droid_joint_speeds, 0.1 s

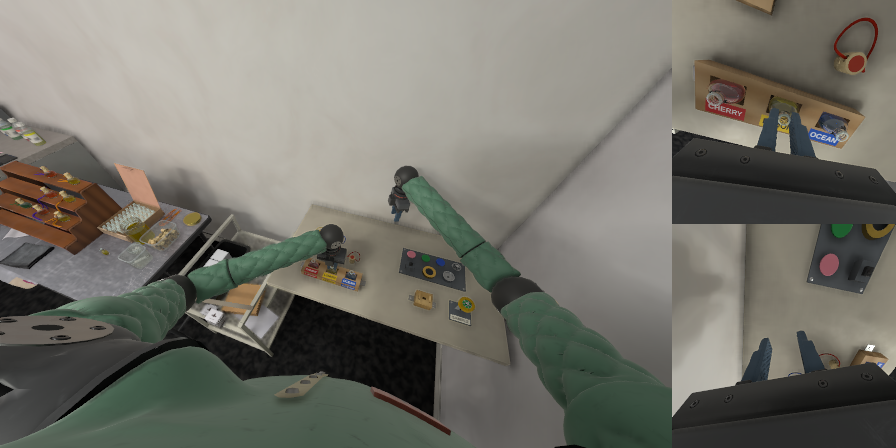R joints 45 19 -50 78 43 -97 -68, 864 -88 171, 0 0 -100, -95 -31 0, 36. L joints 25 35 -55 107 40 -92 53, 607 142 68, 0 0 -100, -1 -100 0, 16. Torso joints 945. Base. Camera 141 18 905, 64 15 -76, 22 -98 0

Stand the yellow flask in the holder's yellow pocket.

[0.00, 0.00, 0.00, 0.00, 0.00, 0.00, 0.00, 0.67, 0.00, -0.01, 0.00, -0.01, 0.01, -0.01, 0.00, 0.67, 0.000, 0.000, 0.000, 0.00]
